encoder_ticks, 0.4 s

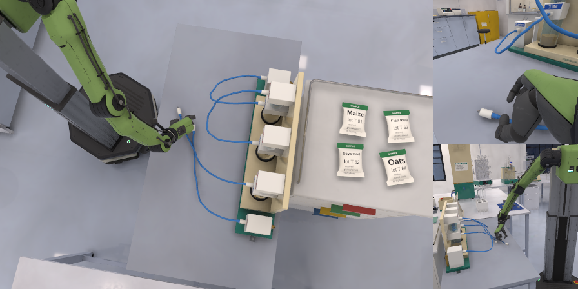R joints -38 38 39 46 88, 93 -501 33, 36 42 -83, 76 -65 0, 15, tips 17 26 106, 17 68 107, 6 43 74, -10 40 66. Torso joints 879. Base. Camera -209 -884 1533, 19 13 -97, 54 -84 -1
1619,2478,2489,2575,3054,15,17,26,106,17,68,107,6,43,74,-10,40,66,879,0,0,2048

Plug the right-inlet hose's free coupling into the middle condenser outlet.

1630,2446,2558,2462,2998,15,17,26,106,17,68,107,7,43,74,-10,40,66,879,0,0,2048
